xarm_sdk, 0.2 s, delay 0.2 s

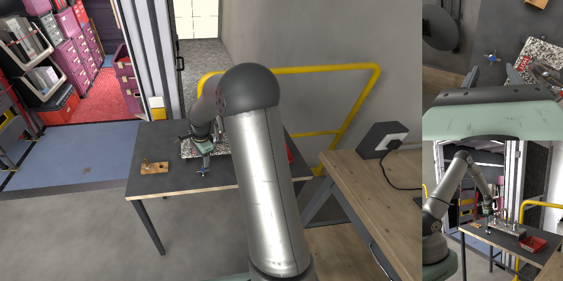R 552 96 108, 0 0 -100, 93 37 0, 62. Base. Head -8 44. Camera 14 138 735, 71 -10 -70, -15 -99 0
arm.set_servo_cartesian([551.9, 96.1, 108.5, 179.9, 0.3, 111.7])
arm.set_gripper_position(476)
base.move(0.0, 0.0, 0.0)
head.move(-8.4, 44.1)

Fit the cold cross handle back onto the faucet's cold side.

arm.set_servo_cartesian([550.4, 97.6, 55.4, 180.0, 0.3, 133.8])
base.move(0.0, 0.2, 0.0)
